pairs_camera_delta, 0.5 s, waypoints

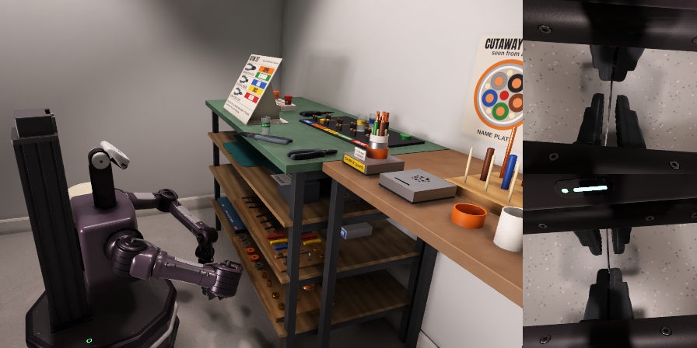R -225 553 1634, -43 57 70, 74 -22 63, 0. L -252 540 1662, -2 93 36, -76 22 -62, 12. Base. Camera 1187, 2 -94 -35

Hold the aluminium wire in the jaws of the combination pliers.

R: position x=+0 y=-1 z=+0 rotation rx=+0.1 ry=+0.4 rz=-0.3 | L: position x=+0 y=+0 z=+0 grip=-3 | base forward=+0 left=+0 turn_left=+0.0
